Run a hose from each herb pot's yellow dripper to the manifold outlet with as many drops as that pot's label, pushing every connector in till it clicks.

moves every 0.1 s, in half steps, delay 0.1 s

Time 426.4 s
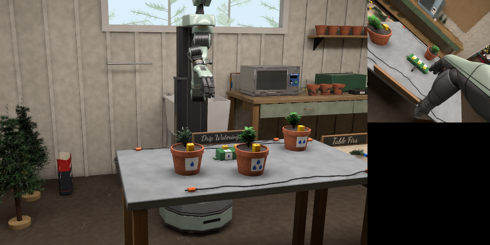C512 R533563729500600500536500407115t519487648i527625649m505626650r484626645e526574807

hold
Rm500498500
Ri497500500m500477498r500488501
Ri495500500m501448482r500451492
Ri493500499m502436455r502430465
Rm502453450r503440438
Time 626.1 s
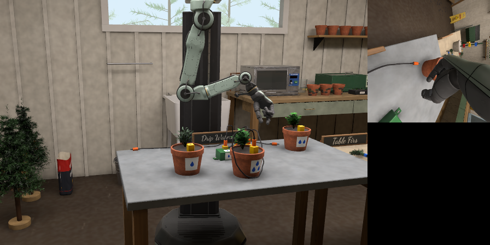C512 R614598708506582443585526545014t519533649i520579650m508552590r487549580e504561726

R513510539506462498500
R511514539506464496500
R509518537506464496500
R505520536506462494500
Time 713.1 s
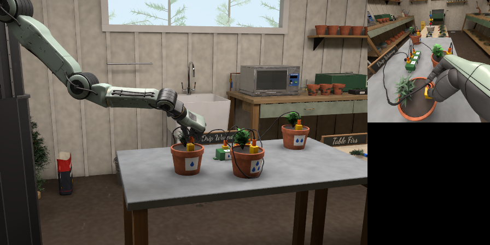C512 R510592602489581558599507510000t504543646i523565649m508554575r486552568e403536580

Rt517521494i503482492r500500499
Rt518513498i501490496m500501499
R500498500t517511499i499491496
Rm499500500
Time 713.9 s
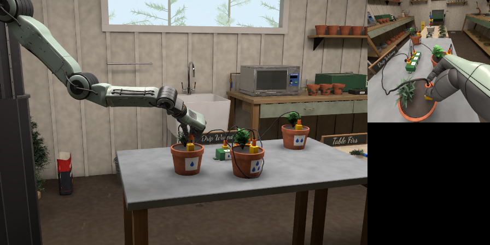C512 R510591602489581558599506510002t512540648i523568649m508554575r486552567e403537580

hold
hold
Rt503515496
hold
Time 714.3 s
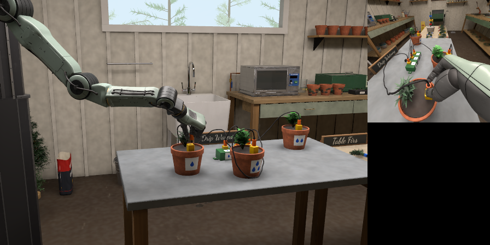C512 R510591602489581558599506510001t510540647i522568649m508554575r486552567e402537580

hold
hold
hold
hold
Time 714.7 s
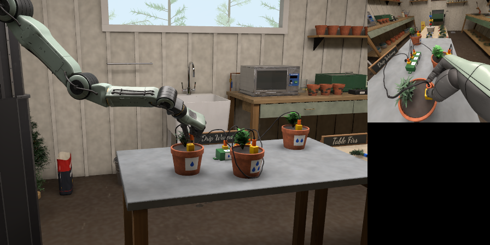C512 R510591602489581558599506510001t508541647i522568649m508554575r486552568e402537580

R500500500501500508500
R500500502503500516500
R500500502503500518500t505516495i503484494
R500500502503500516500t506514496i503486495
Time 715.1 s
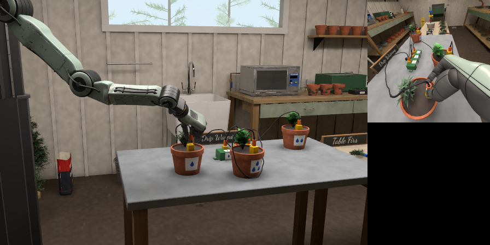C512 R509591603483579559599514510001t508541647i522568649m508554575r486552568e405534580

R500498500501500512500
R500498500
R498500500500500502500t506513497i501487495
hold
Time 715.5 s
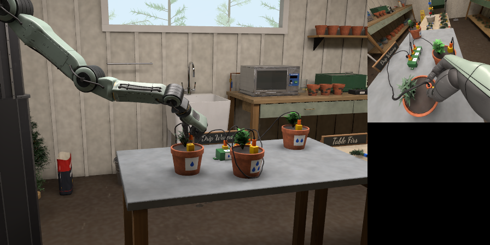C512 R509591603477577560597521510000t507542646i524567649m508554575r486552568e409529579

hold
hold
Rt507512497i501489496
Rt508511498i501490497
Rt508510498i501491497
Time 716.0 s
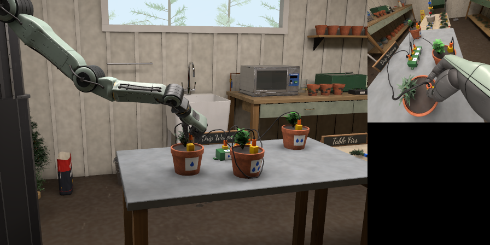C512 R509591603477577560597521510000t507541647i523567649m508554575r486552568e409529579

Rt508509499i501491497
Ri501491497
hold
Ri501492497
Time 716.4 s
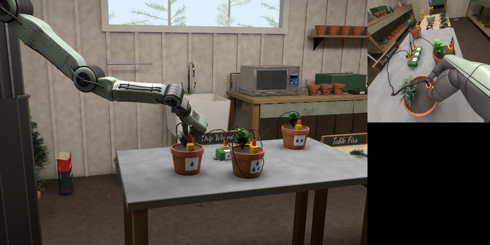C512 R509591603477577560597521510002t510540648i523568650m508554575r486552568e409529579

hold
R500502500
R500506502t505509498
R500506502
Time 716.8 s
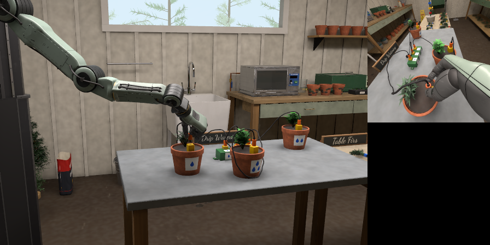C512 R509591603477577560597521510002t510540648i523569650m508554575r486552568e409529579

R500506500
R500506500
R500506500
R500506500
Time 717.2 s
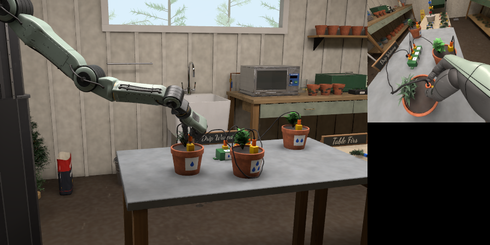C512 R509592603477577560597521510002t511540648i523569650m508554575r486552568e410529579

R500510500
Rt503512497i501491497
R498508500500500502500t502515496i501489496
Rt501517495i502487495
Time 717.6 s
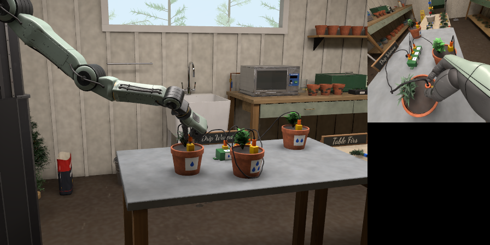C512 R509593603477577560597521510003t513539648i523568649m508554575r486552568e410528579

Rt501519494i502485494
Rt500521493i502483493
R500510500t501522492
R500514502t502521493i502483493
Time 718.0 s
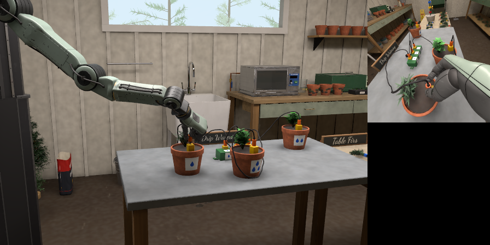C512 R509593603477576560597521510001t510540647i524567649m508554575r486552568e410528579

R500512502
R500514502
Ri501487495
hold
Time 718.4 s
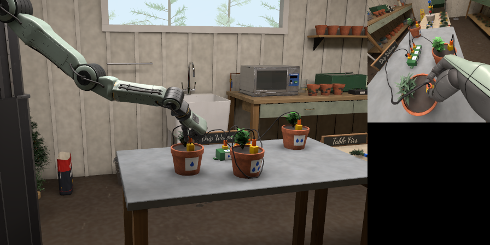C512 R509594603477577560597521510000t505541646i525563648m508554575r486552568e411528579

hold
R502512504t516520495i500487494
R502514504
R500516504
